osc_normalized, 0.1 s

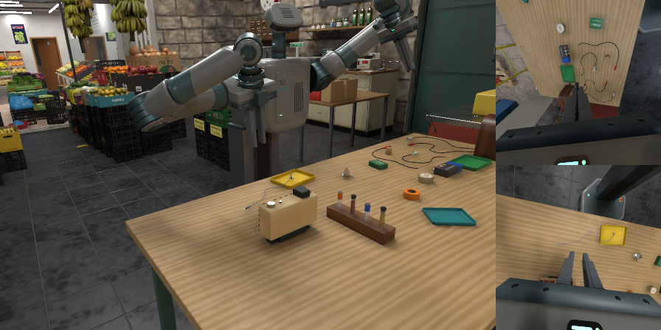R 397 -435 209, -10 18 -98, 10 98 17, 20. L 494 252 370, 33 27 -90, -94 6 -33, 3. Base. Camera 1100 -1060 479, -72 60 -34, 65 76 -4

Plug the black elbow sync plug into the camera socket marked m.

[0.000, 0.000, 0.000, 0.000, 0.000, 0.000, 0.68, 0.000, 0.000, 0.000, 0.000, 0.000, 0.000, 1.00, 0.000, 0.000, 0.000]
